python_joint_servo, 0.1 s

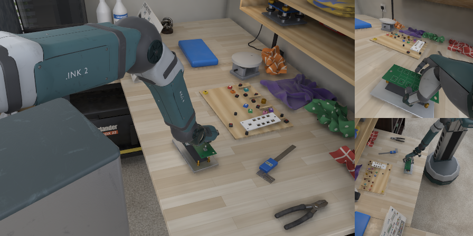R joints 75 91 64 -20 44, 272 -644 57, 47 -14 -87, -32 -95 -2, 32, tips 17 15 110, 16 80 110, 6 45 63. Torso joints 860. Base. Camera -286 -38 761, 60 -54 -59, -66 -75 2
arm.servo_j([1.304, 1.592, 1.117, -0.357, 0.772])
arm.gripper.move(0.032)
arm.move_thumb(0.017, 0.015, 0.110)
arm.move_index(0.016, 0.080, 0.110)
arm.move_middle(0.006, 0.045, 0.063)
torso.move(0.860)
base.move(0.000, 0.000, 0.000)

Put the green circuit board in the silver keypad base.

arm.servo_j([1.286, 1.604, 1.116, -0.365, 0.779])
arm.gripper.move(0.018)
arm.move_thumb(0.018, 0.036, 0.103)
arm.move_index(0.019, 0.058, 0.102)
